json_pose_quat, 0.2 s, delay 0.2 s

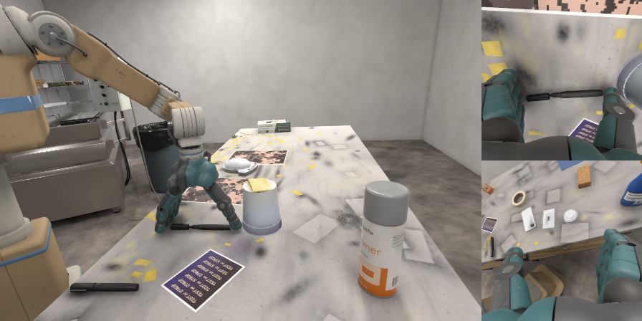R 649 -263 1159, 35 56 -75, 55 -77 -31, 156, tips 0 -96 181, 43 93 184, 14 93 184, -14 93 184, -43 93 184. L 306 469 976, -1 -2 -100, 69 72 -2, 156, tips 0 101 178, 43 -98 181, 14 -98 181, -14 -98 181, -43 -98 181. Camera 916 263 1345, -82 47 -32, 52 85 -8
{"right": {"position": [0.649, -0.263, 1.159], "rotation": [0.239, -0.905, -0.238, -0.258], "gripper": 0.156, "thumb": [0.000, -0.096, 0.181], "index": [0.043, 0.093, 0.184], "middle": [0.014, 0.093, 0.184], "ring": [-0.014, 0.093, 0.184], "little": [-0.043, 0.093, 0.184]}, "left": {"position": [0.306, 0.469, 0.976], "rotation": [0.002, -0.373, -0.928, 0.012], "gripper": 0.156, "thumb": [0.000, 0.101, 0.178], "index": [0.043, -0.098, 0.181], "middle": [0.014, -0.098, 0.181], "ring": [-0.014, -0.098, 0.181], "little": [-0.043, -0.098, 0.181]}}

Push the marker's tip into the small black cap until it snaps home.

{"left": {"position": [0.306, 0.469, 0.972], "rotation": [0.002, -0.373, -0.928, 0.011]}}
